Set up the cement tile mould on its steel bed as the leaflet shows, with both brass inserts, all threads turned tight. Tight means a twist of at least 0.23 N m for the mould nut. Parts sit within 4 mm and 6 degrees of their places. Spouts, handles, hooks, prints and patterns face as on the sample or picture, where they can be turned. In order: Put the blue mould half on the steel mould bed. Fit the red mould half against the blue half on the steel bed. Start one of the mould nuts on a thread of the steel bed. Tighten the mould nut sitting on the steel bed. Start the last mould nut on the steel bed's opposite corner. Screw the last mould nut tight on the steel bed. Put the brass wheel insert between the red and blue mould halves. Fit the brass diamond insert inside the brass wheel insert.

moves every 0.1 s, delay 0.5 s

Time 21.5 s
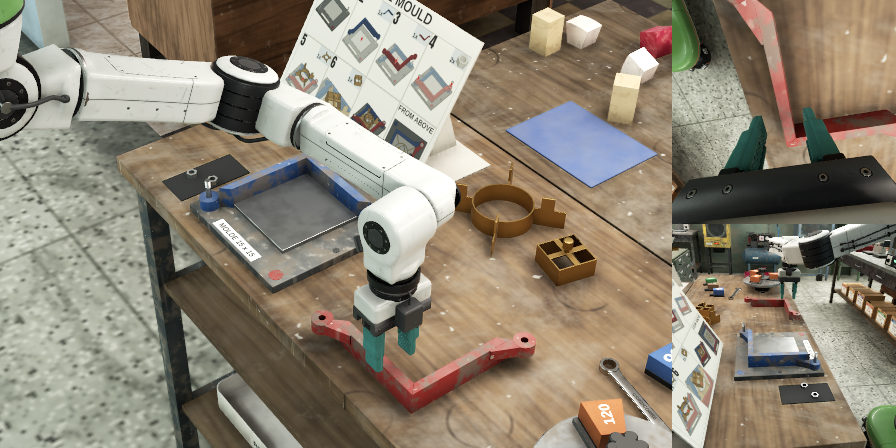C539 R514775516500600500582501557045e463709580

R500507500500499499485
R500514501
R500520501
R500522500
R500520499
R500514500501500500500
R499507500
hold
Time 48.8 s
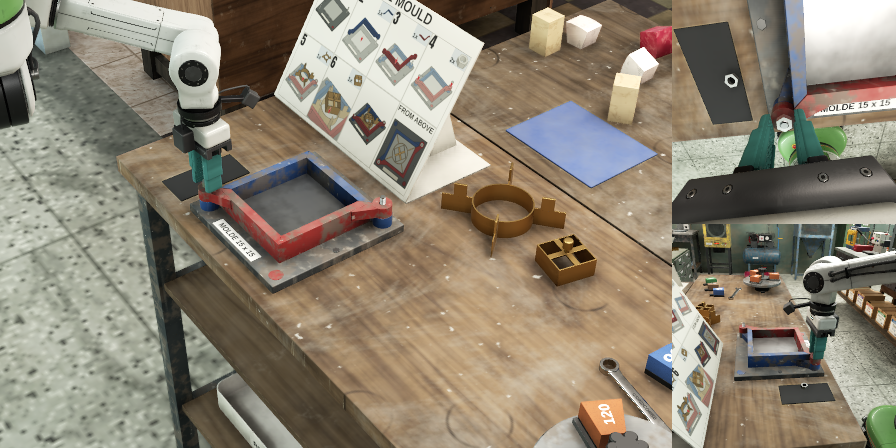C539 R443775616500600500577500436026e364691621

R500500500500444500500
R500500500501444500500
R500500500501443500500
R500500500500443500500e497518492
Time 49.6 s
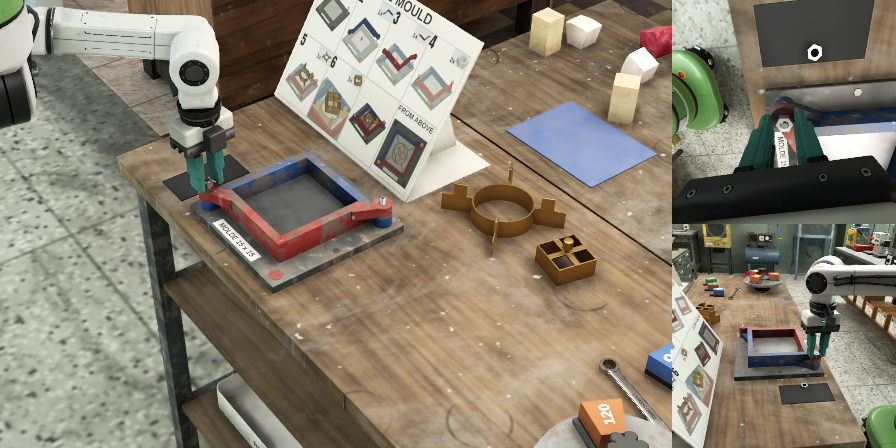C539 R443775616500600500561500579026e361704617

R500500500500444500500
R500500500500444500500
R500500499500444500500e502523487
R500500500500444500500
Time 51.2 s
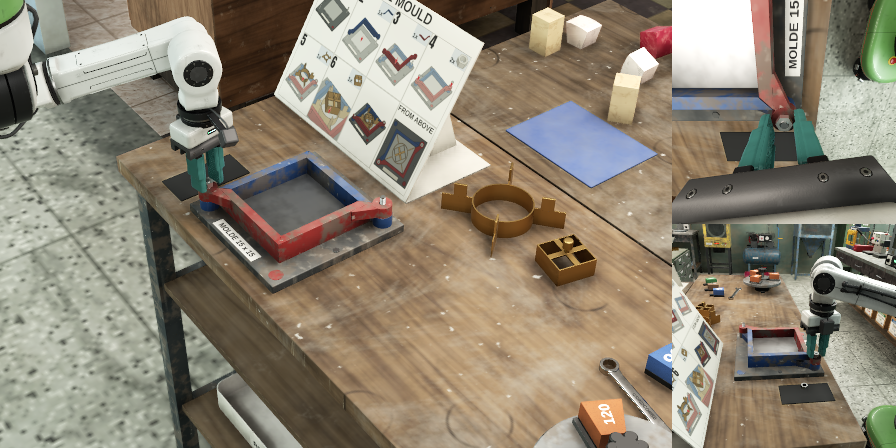C539 R443775616500600501444500417026e361727605

hold
hold
hold
hold
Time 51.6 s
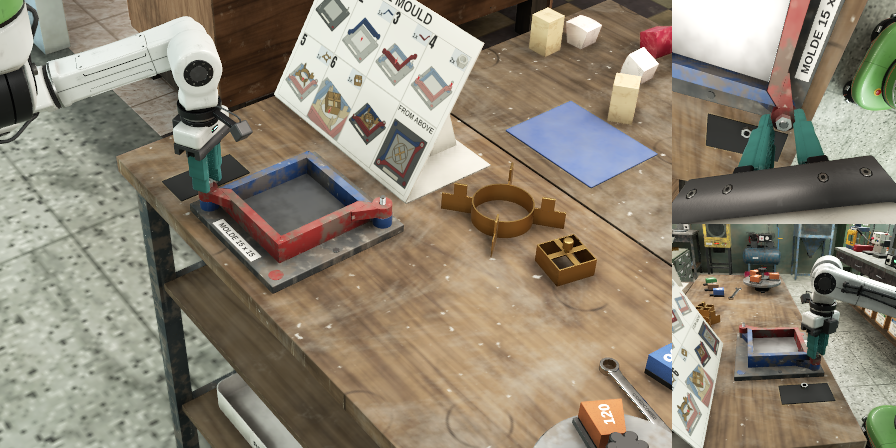C539 R442775616500600500455500411026e361728604

R500500499500503500500
R500500499500522500500
R500500499500543500500e496480513
R500500499500554500500
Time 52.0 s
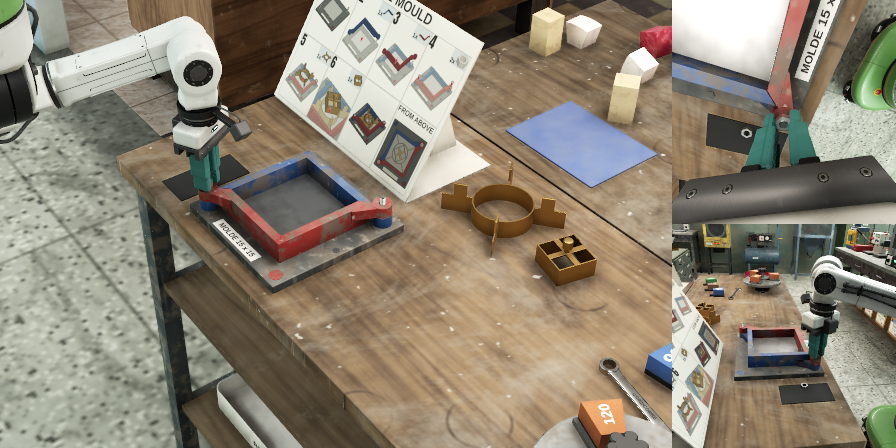C539 R442775616500600500454500411016e361728604

R500500499500557500500
R500500499500557500500e499475514
R500500499500557500500
R500500499500557500500
R500500499500557501500
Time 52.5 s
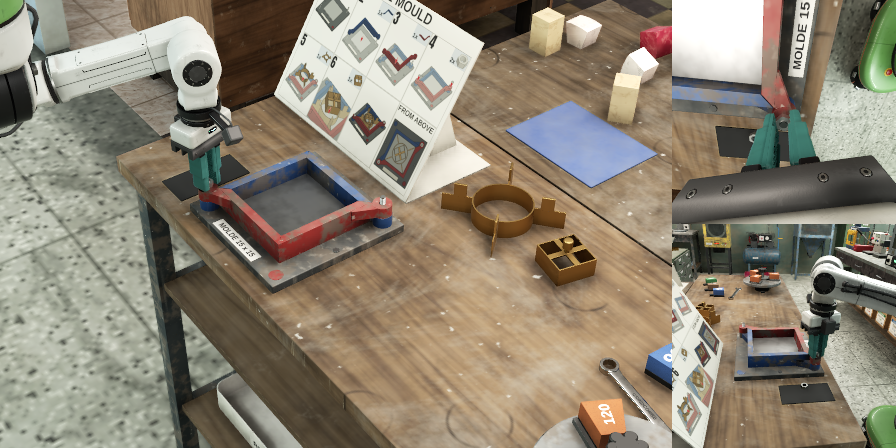C539 R442775616500600501424501435016e360722608

R499500499500557501500e502477511
R499500499500557500500
R499500499500556500500
R499500499500556501500e504479509
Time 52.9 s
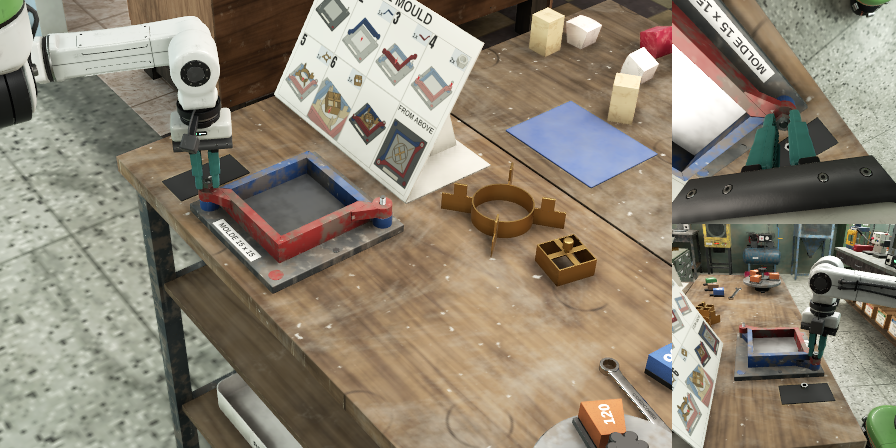C539 R443775617501600500401501510016e360713613

R499500499500557501500
R499500499500557501500
R499500499500556500500
R499500500500556500500e504483506
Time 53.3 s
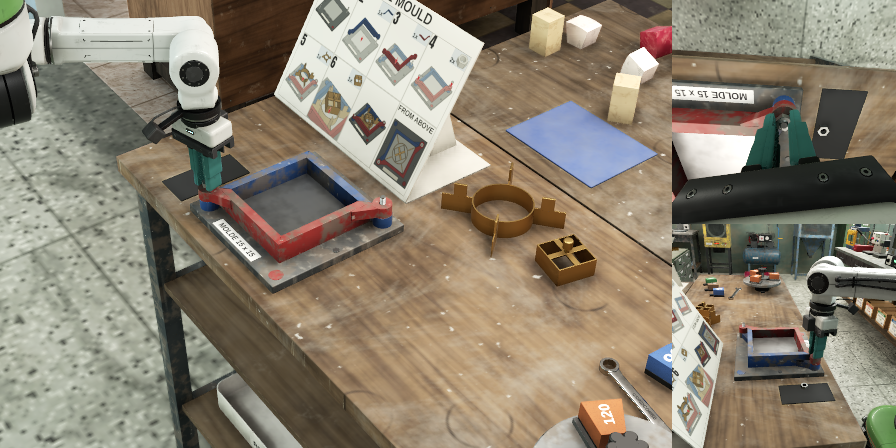C539 R443775616501600500439501579016e360704616

R499500500500557501500
R499500500501557501500
R499500500501556500500e505483505
R499500500500556500500
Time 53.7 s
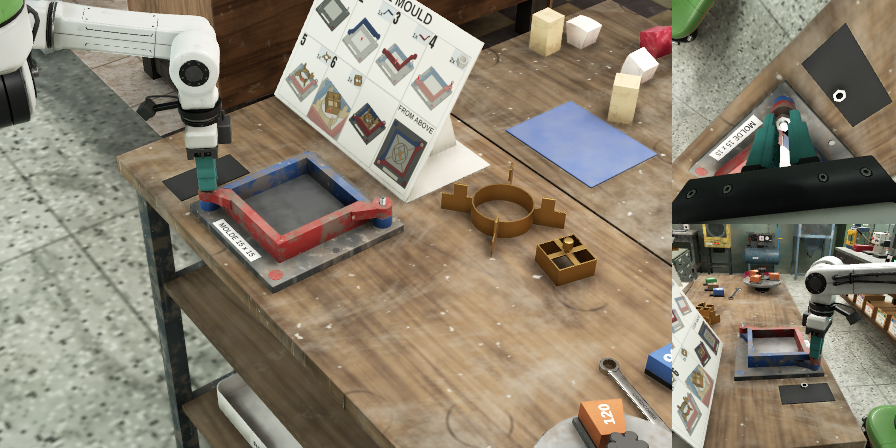C539 R443775616501600500515500599016e362697619

R499500501500556500500e500499500
R499500501500556500500
R499500501500556500500e500500500
R500500501501557500500e498504499
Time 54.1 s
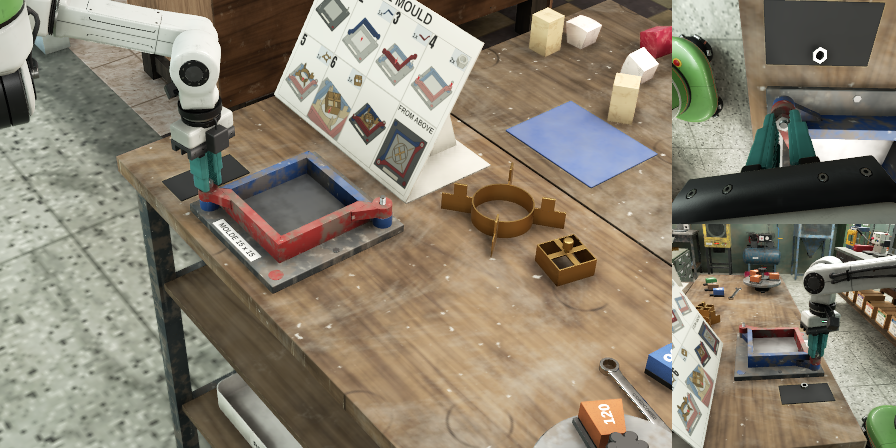C539 R443775616500600500582500558016e364691622

R500500501501557500500
R500500501500553500510
R500500501500534500500
hold
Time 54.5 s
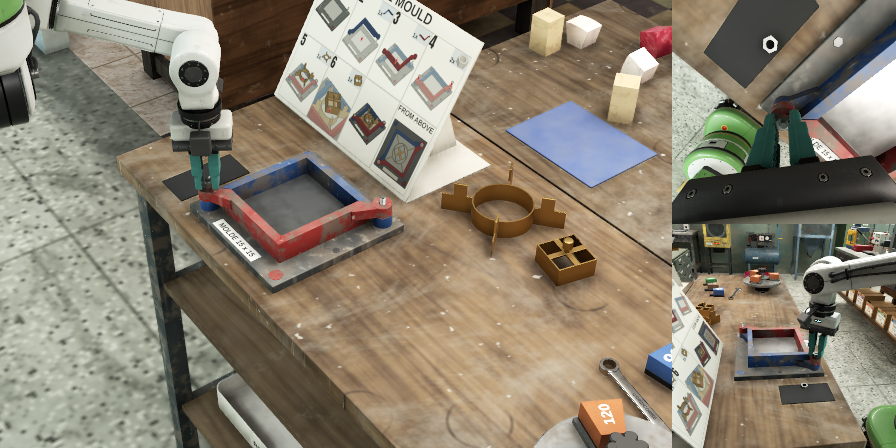C539 R443776616500600499598500482016e365689622

hold
R500500500500500500500
R500499499
hold
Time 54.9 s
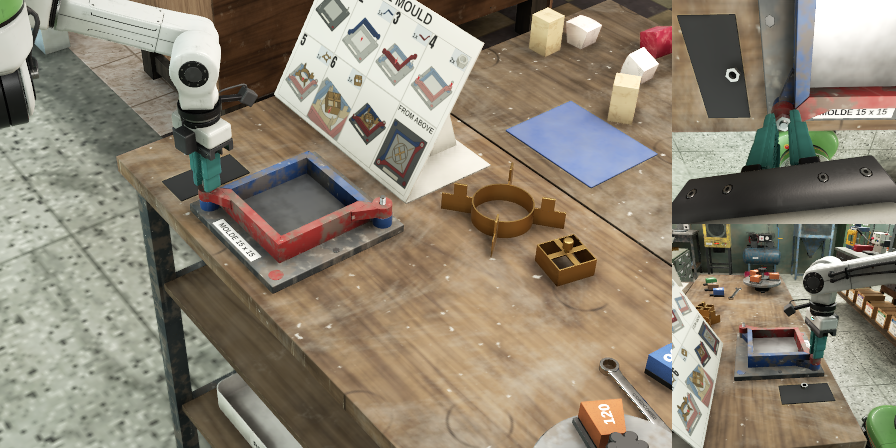C539 R442776616499600500559500419016e365688622

hold
R500500500
hold
hold
R500500500500478500500
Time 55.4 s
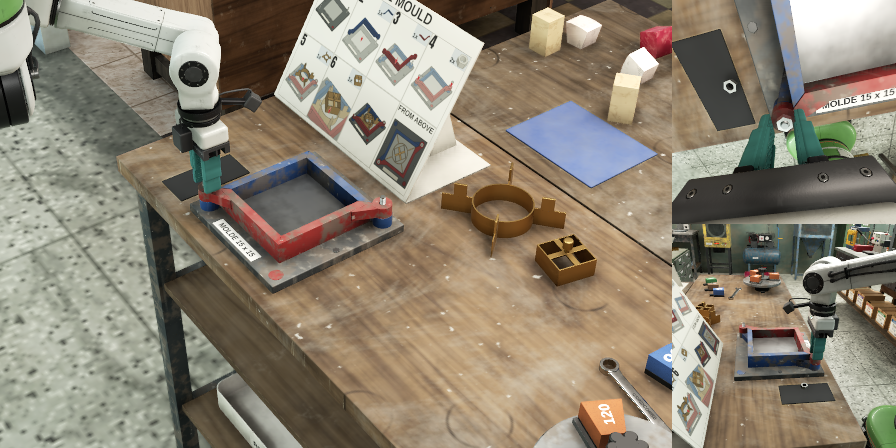C539 R442776616499600500554500416026e365688622

R500500500500455500500
R500500500500444500500e495513496
R500499500501444500500
R500499500501444500500
R500500499500444500500
R500500499500444500500e496515495
R500500500500444500500
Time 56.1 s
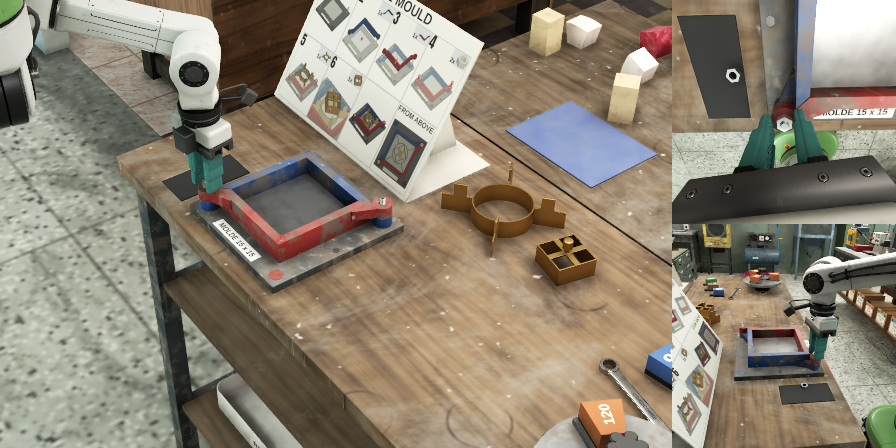C539 R442776616500600499583500444026e364692621

R500499500500444500500
R500500500500443500500
R500500500500443500500e498517493
R500500500500444500500
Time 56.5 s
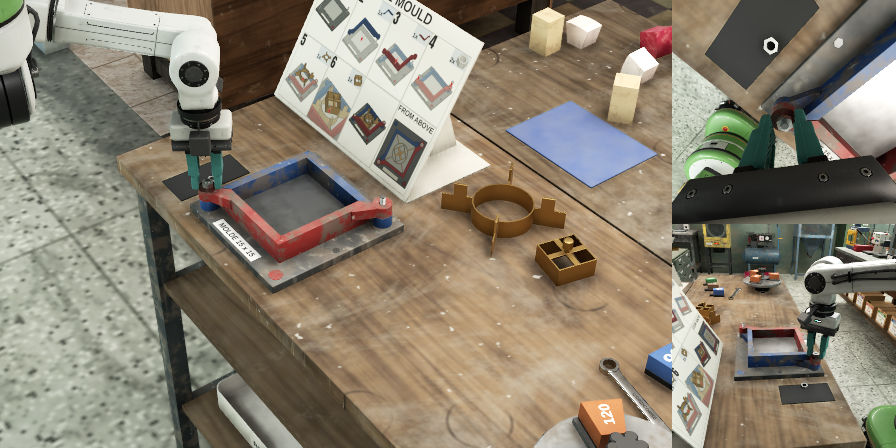C539 R443776616500600500598500521026e362699619

R500499500500444500500
R500500499500444500500
R500500500500444500500
R500500500500444500500e501520489
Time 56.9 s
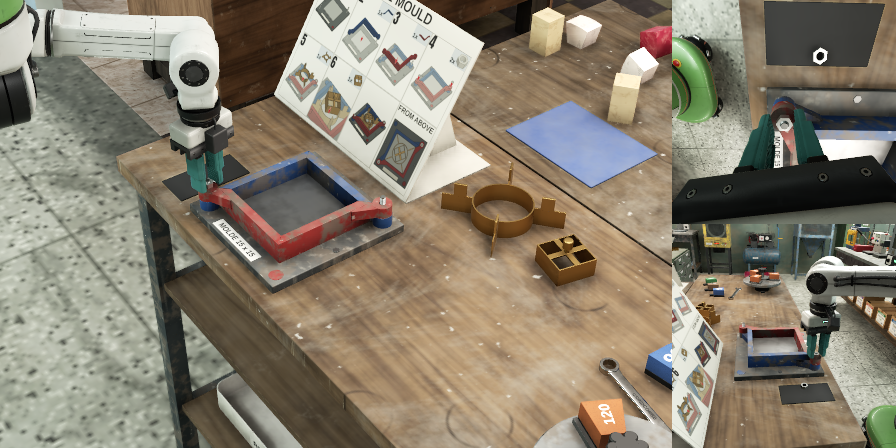C539 R443776616500600500552500585026e360706616

R500500500500444500500
R500500500500444500500
R500500500500443500500
R500499500500443500500e504519489
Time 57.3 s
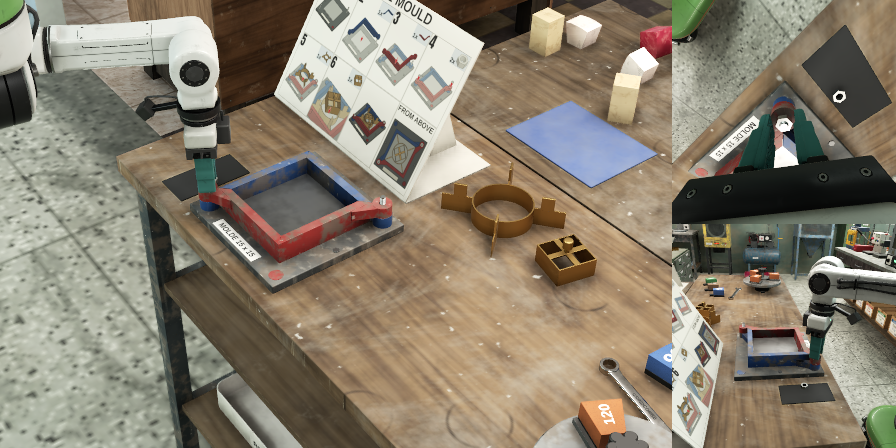C539 R443776616501600500475500597026e360715611

R500499499500444500500e502508496
R500500499500444500500e501498502
R500500500500444500500e501500500
R500500500500444500500e501501499
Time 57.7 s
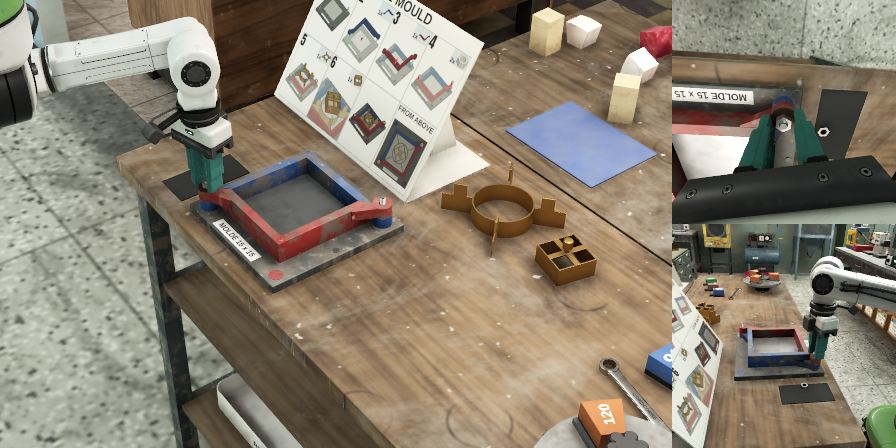C539 R443776616501600500413501549026e360725606

R500500500500444500500e500499501
R500499500500447500500e501502499
R500499500500466500500
hold
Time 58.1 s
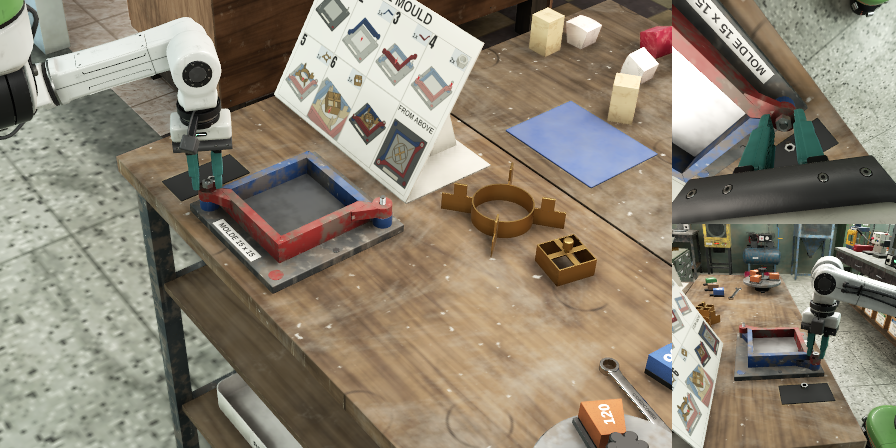C539 R443776616500600501404500471026e361726605

R500500500500498500500
R500500500500500500474
hold
hold
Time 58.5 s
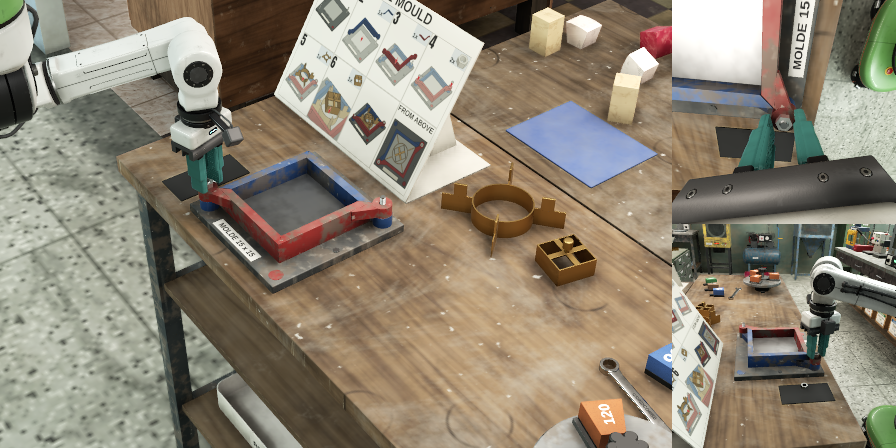C539 R443775616500600500450500413026e361728604

hold
hold
R500500500
R500500500500503500500
R500500500500522500500
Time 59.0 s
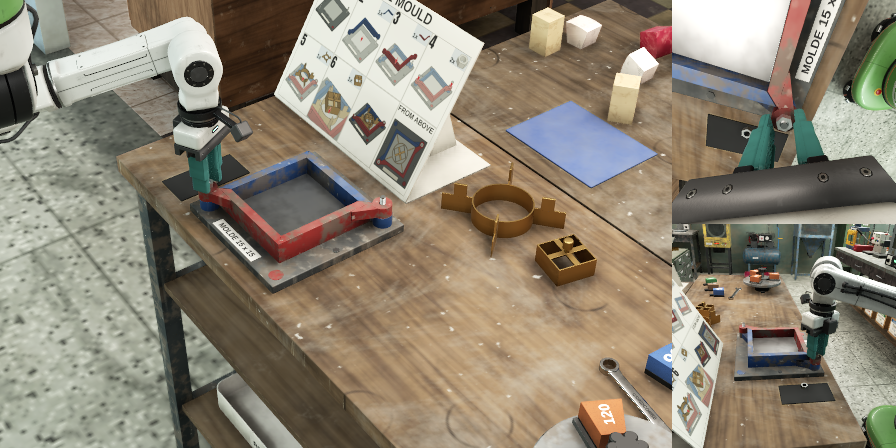C539 R443775616500600500454500411025e362728604

R500500500500543500500e496480512
R500500500500554500500
R500500500500556500500e497475515
R500500500500556500500
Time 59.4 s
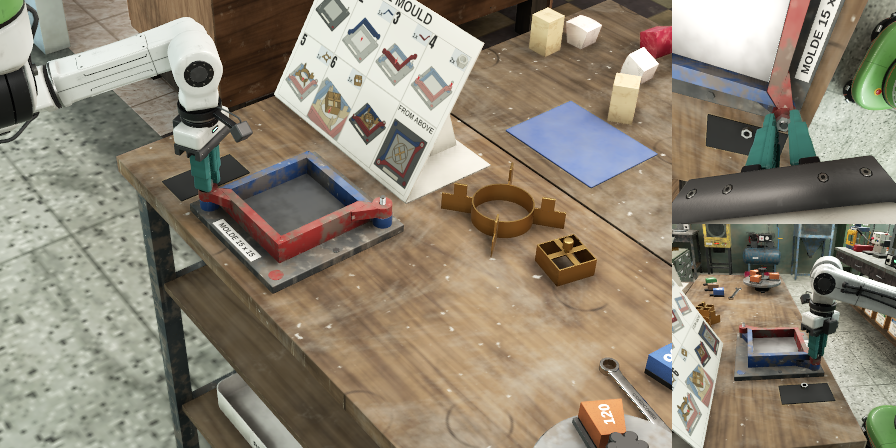C539 R443775616500600500453500412016e361728604

R500500500500556500500
R500500500500556500500e500476512
R500500500500557500500
R500500500500557500500
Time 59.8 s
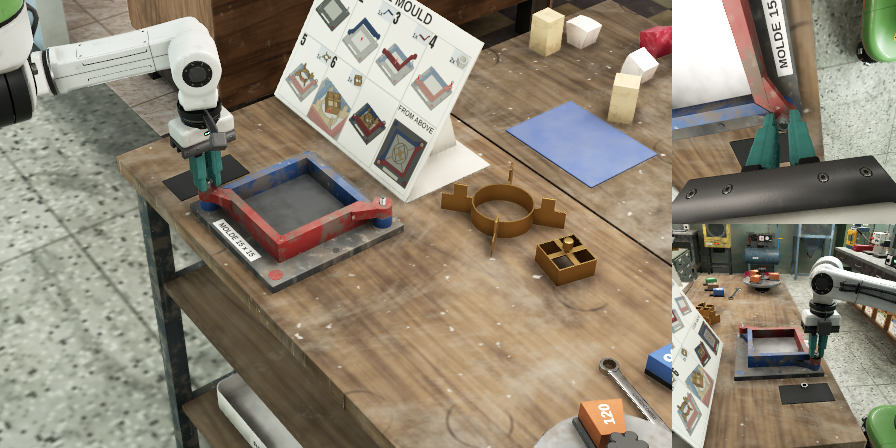C539 R443776616500600500408500462016e360719609

R499500499500556500500e502480509
R499500500500556500500
R499500500500556500500
R499500500500556500500e505482507
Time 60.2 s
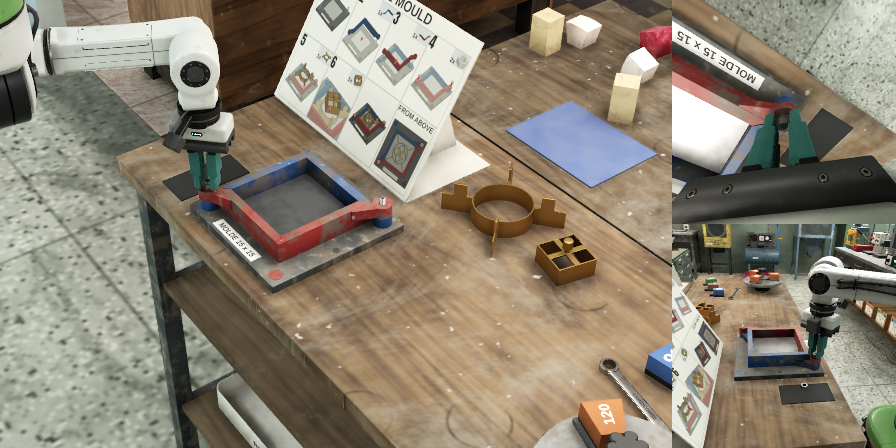C539 R443776616500600500408500540016e360710614

R499500500500556500500
R499500500500556500500
R499500500500557500500e506483506
R499500500501557500500
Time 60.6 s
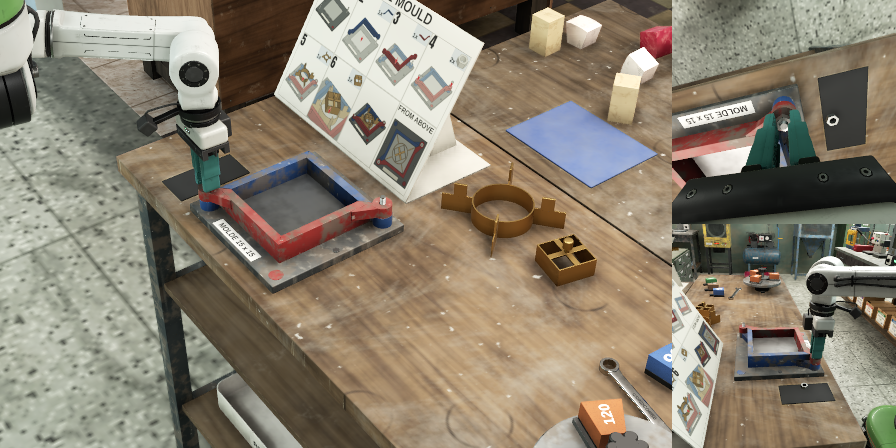C539 R443776616501600500465501594016e361702617

R499500500501556500500
R499500500501556500500
R499500500501556500500
R499500500500556500500e502497501
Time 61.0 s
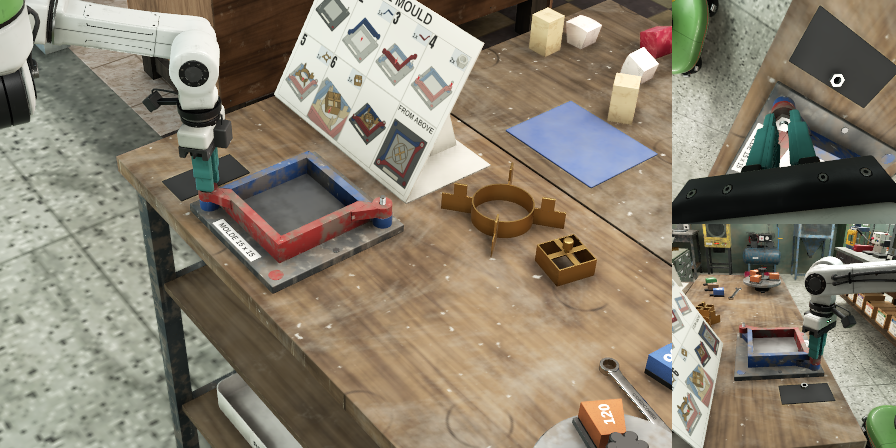C539 R443776616500600499544501590016e363695620

R499500500500557500500
R499500500500557500500e501500500
R499500500500556500500e499503499
R500500500500556500500
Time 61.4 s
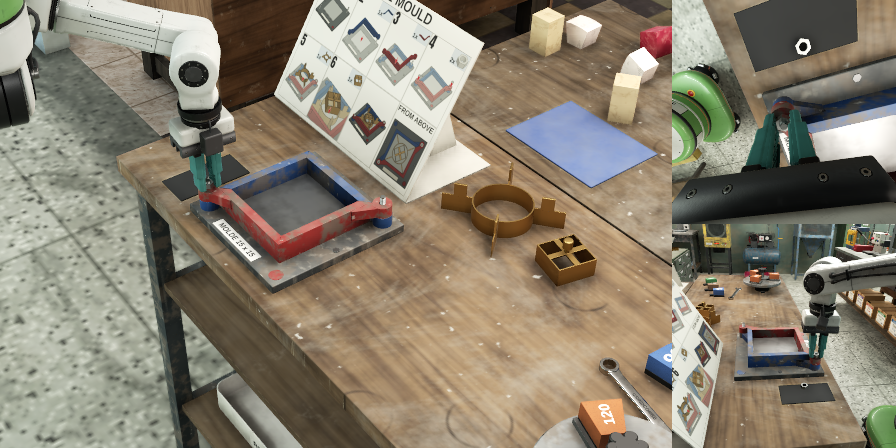C539 R443776616500600500595500531016e365690622

R500500500500553500510
R500500500500534500500
R500500500500513500500
hold
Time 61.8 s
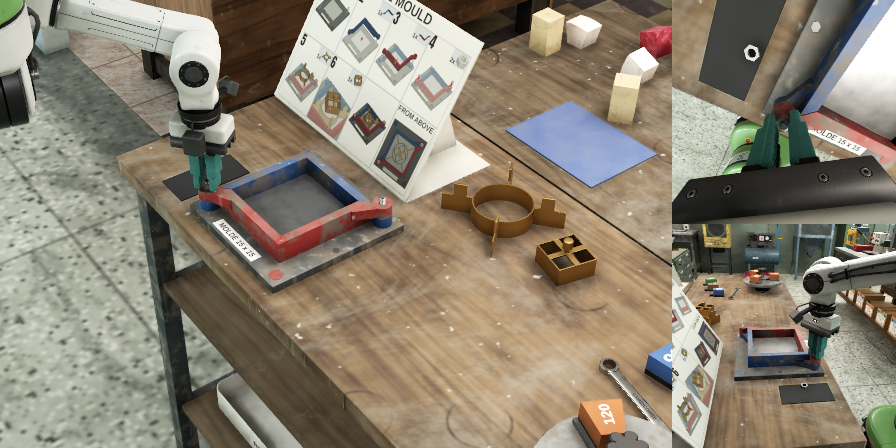C539 R443776616500600500588500453016e365690622

hold
hold
R500500500500478500500
R499500500500455500500
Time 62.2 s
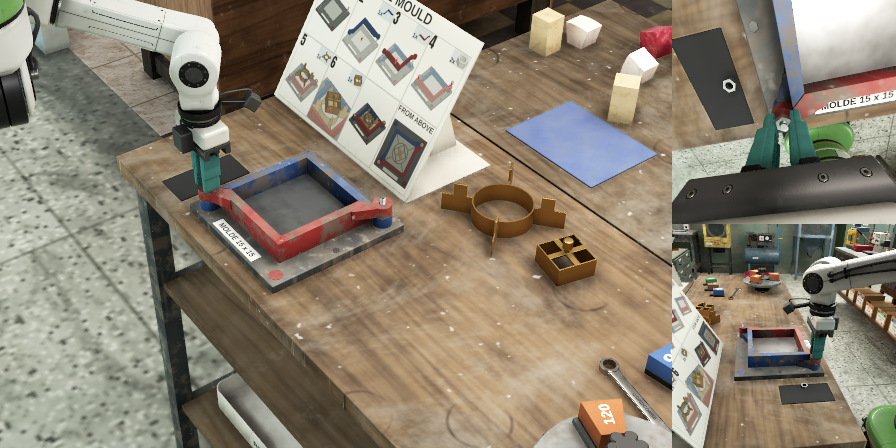C539 R443776616500600500554500416026e366688622

R499500500500444500500
R500499499501444500500
R500499499501444500500
R500499500500443500500e496514495
R500500500500443500500
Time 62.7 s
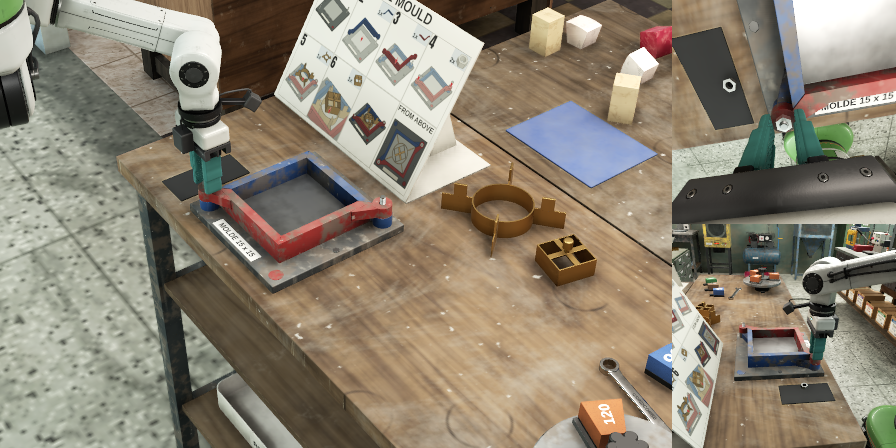C539 R443776616500600500570500429026e365690622

R501500500500443500500
R500500500500444500500
R500500500500444500500e497517493
R500500500500443500500
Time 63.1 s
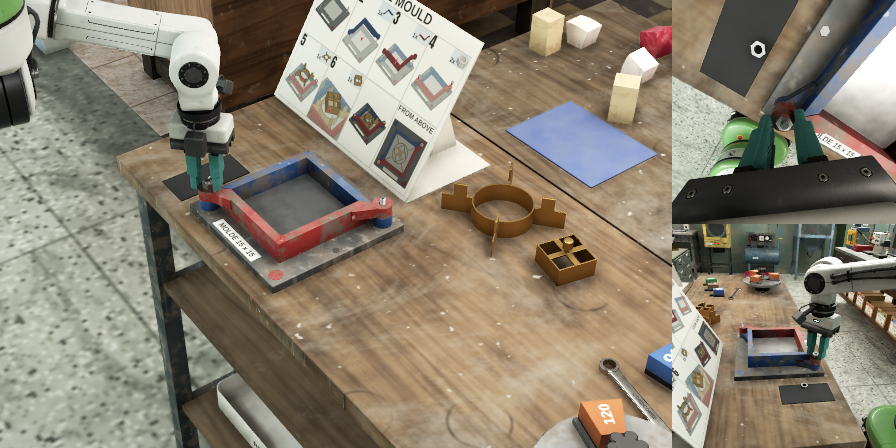C539 R442776616500600500600500501026e362697619

R500500499500443500500
R500500500500443500500e498519492
R500500500500444500500
R500500500500444500500
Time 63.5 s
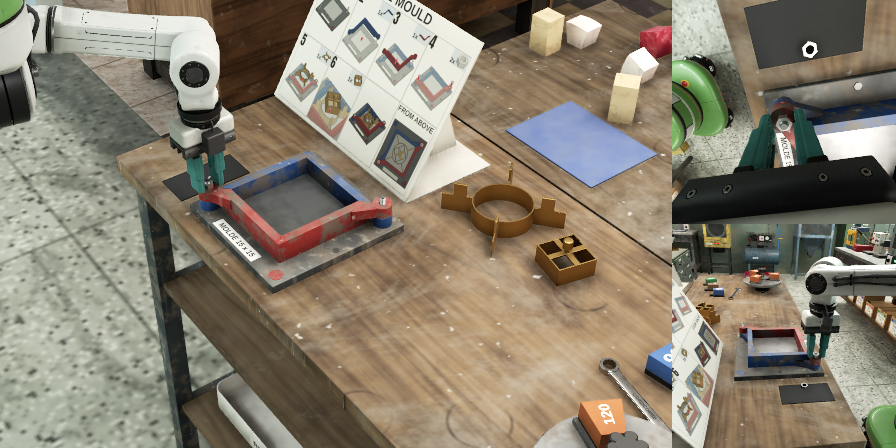C539 R442776616500600500568500573026e361704617

R500499499500444500500
R500500500500443500500
R500500500500443500500e502521487
R500500500500443500500
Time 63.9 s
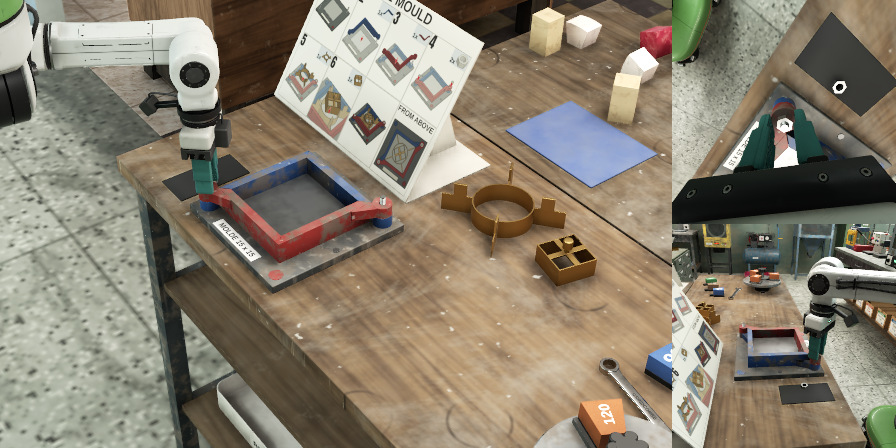C539 R443776616501600500493500600026e360712613

R500499500500444500500
R500500499500444500500e503513492
R500500499500444500500e502505497
R500500500500443500500e501501500
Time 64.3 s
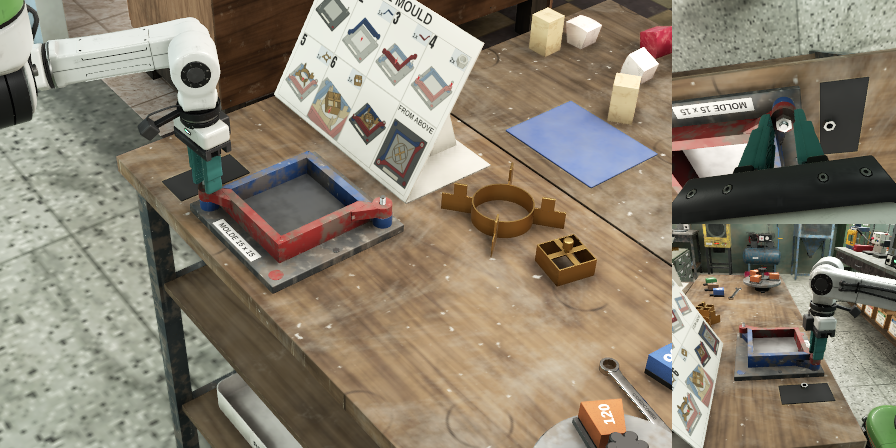C539 R443776616501600500423500564026e360722607

R500500500500443500500e500499501
R500499500500443500500e500497503
R500499500500447500500e500500500
R500500500500466500500
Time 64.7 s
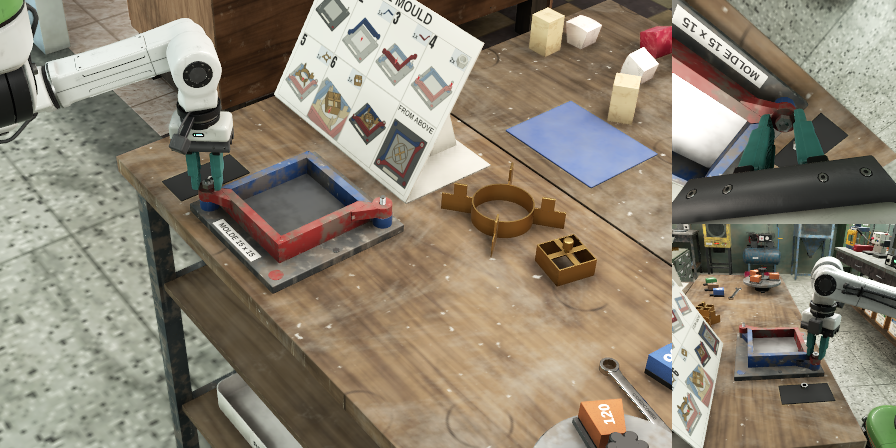C539 R442776616500600500401500489026e361728604

hold
R500500500500498500500
R500499500500500500474
hold
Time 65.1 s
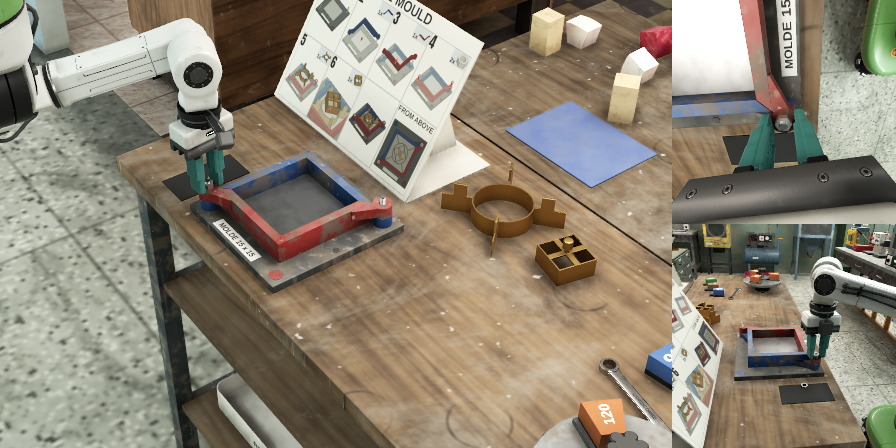C539 R442776616500600500440500420026e361728604

hold
hold
hold
hold
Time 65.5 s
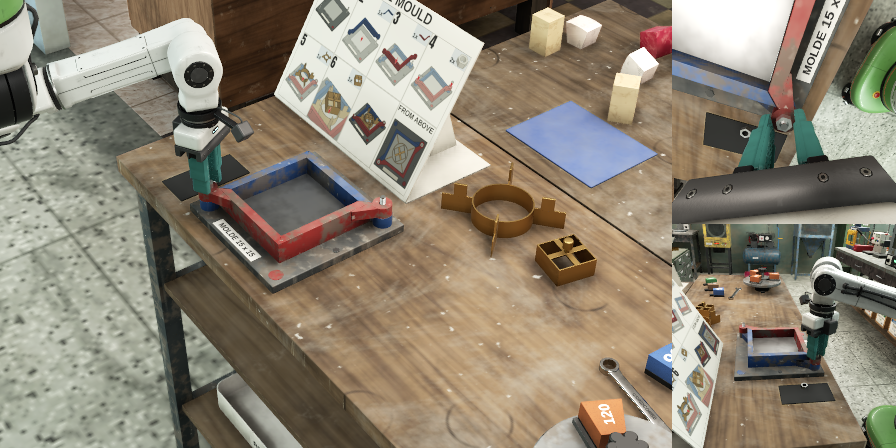C539 R443776616500600500457500410026e362729603

R500500500500504500500
R500500500500522500500
R500500500500541500500e496481512
R500500500500551500500
R500500500500554500500e496475515
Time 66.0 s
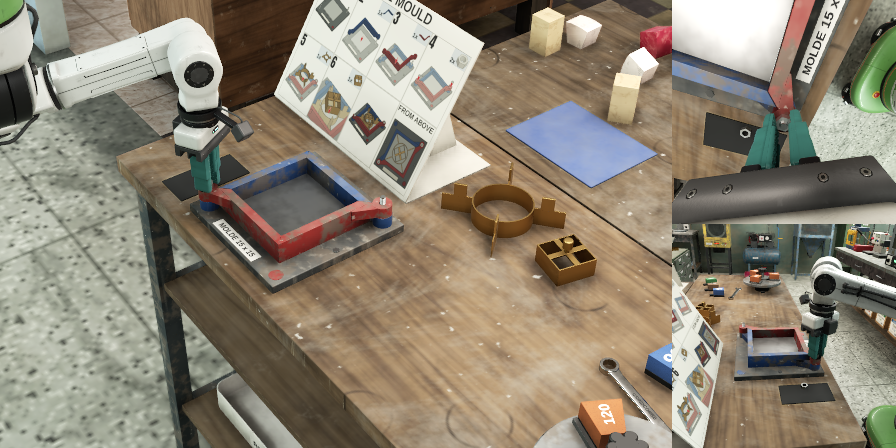C539 R443776616500600500457500410016e362729603

R500500500500555500500
R500500500500554500500
R500500500500554500500e500478512
R500500500500554500500
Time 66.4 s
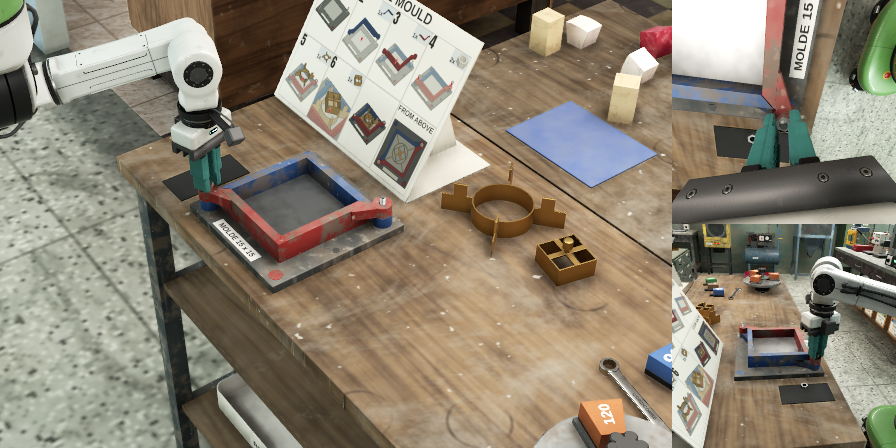C539 R443776616500600500426500433016e360722607

R500500500500554500500
R500500499500554500500e502480509
R499500499500555500500
R499500500500555500500
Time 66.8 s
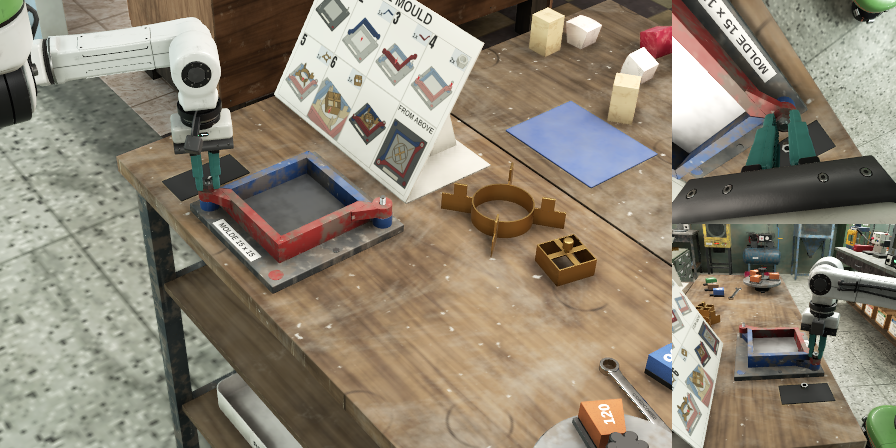C539 R443776616500600500400500504016e360713612

R499500500500554500500e503480508
R499500500500554500500
R499500500500554500500
R499500500500554500500
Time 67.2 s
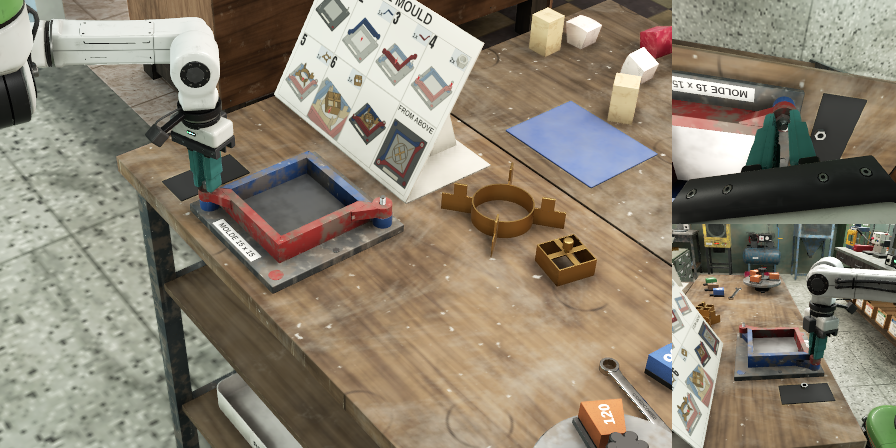C539 R443776616500600500431500573016e361705616

R499500500500554500500e505485505
R499500500500555500500
R499500500500555500500
R499500500500554500500e506484505
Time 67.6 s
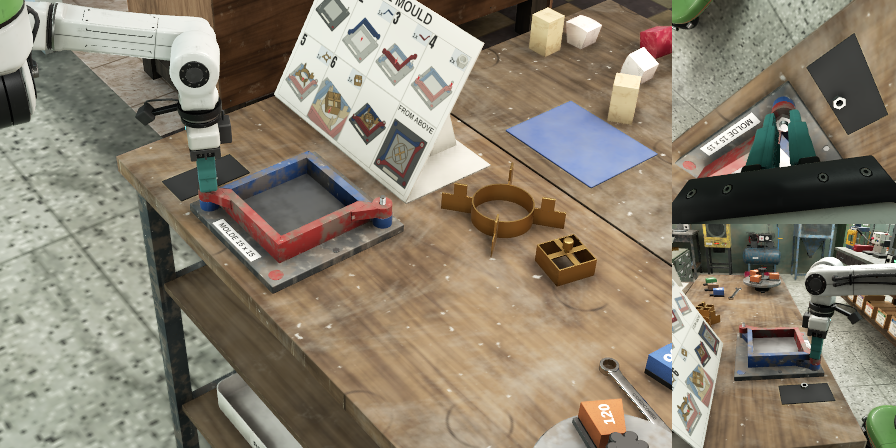C539 R443776616500600499502501600016e362698619

R499500500500554500500e505487504
R499500500501554500500e500500500
R499500500500554500500
R499500500500554500500e499499500
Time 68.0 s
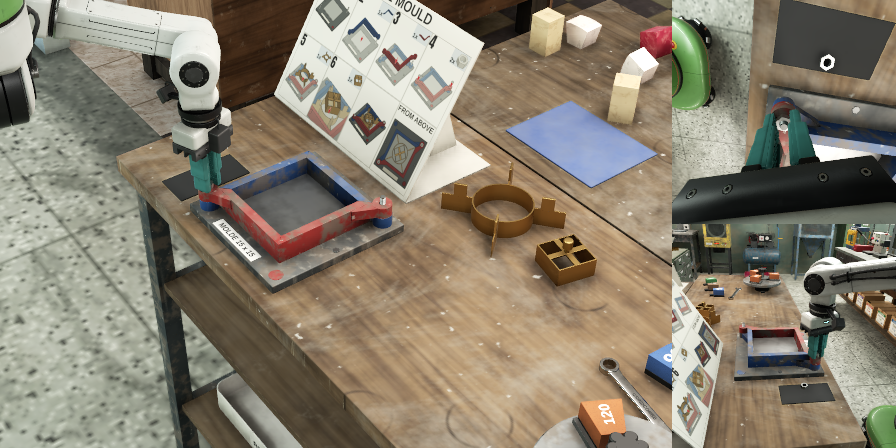C539 R443776616500600499572501569016e364692621

R499500500500555500500e499503499
R500500500500553500500
R500500500500544500500
R500500500500534500500
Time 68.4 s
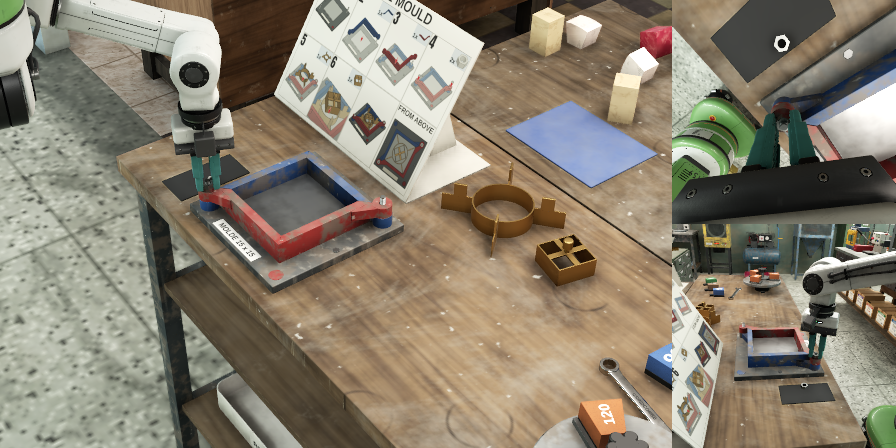C539 R443776616500600500600500500016e365689622

R500500500500520500500
hold
hold
hold
